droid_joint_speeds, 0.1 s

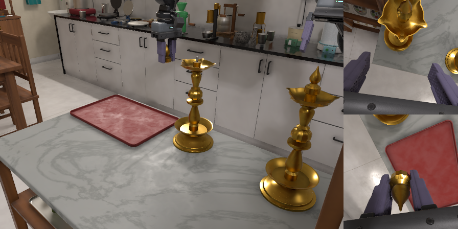R joints 89 25 -108 98 -72 -4 -96, 459 -112 267, 0 0 -100, 98 -20 0, 31. L joints -2 22 2 134 50 -115 145, 414 370 367, 41 4 -91, 8 -100 -1, 94. Torso joints 618. Base. Camera 1177 525 524, -68 -58 -44, -65 76 1

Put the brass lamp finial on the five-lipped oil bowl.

[0.40, -0.39, -0.20, -0.08, 0.17, 0.38, -0.39, 1.00, -0.06, -0.07, 0.00, -0.03, 0.04, 0.11, -0.07, 0.00, 0.035, 0.000, 0.000, 0.00]
